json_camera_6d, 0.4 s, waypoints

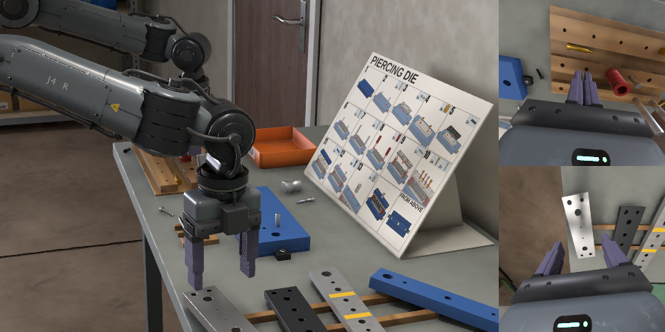R -38 147 1048, -2 94 35, 88 -15 45, 70. L -118 -37 1603, -1 93 36, -29 -34 89, 6. Base. Camera 605, 1 -94 -35
{"right": {"position": [-0.038, 0.147, 1.048], "rotation": [-0.474, -0.320, 0.820, 0.880, -0.151, 0.450], "gripper": 0.070}, "left": {"position": [-0.118, -0.037, 1.603], "rotation": [-0.956, 0.098, -0.277, -0.294, -0.344, 0.892], "gripper": 0.006}, "base": [0.000, 0.000, 0.000]}

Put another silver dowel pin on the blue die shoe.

{"right": {"position": [-0.038, 0.148, 1.048], "rotation": [-0.474, -0.320, 0.820, 0.880, -0.151, 0.450], "gripper": 0.070}, "left": {"position": [-0.036, -0.006, 1.470], "rotation": [-0.956, 0.099, -0.277, -0.294, -0.340, 0.893], "gripper": 0.000}, "base": [0.000, 0.000, 0.000]}
